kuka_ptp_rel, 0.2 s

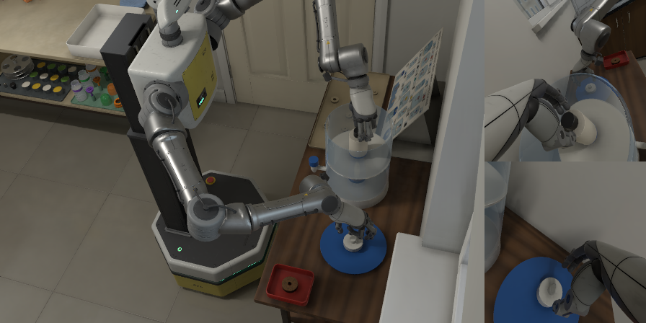R joints 58 63 -63 89 -126 52 -132, 698 -293 850, 2 0 -100, 100 0 2, 65, tips 12 10 134, 25 91 135, 7 92 136, -11 44 72. L joints 113 41 -110 103 96 -25 28, 660 -42 1035, 0 1 -100, -53 85 1, 43, tips 14 -21 134, 26 -80 135, 7 -81 135, -11 -43 71. Torso joints 700. Base. Camera 866 -1249 2382, -30 57 -76, 94 32 -13

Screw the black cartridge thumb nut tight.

R: PTP_REL {A1 0.12, A2 -0.08, A3 -0.01, A4 -0.05, A5 0.03, A6 0.15, A7 -0.02}
R: GRIP(65.5)
L: PTP_REL {A1 -0.59, A2 0.29, A3 -0.33, A4 3.24, A5 -19.27, A6 -6.83, A7 29.59}
SET_torso({t1 -0.8})
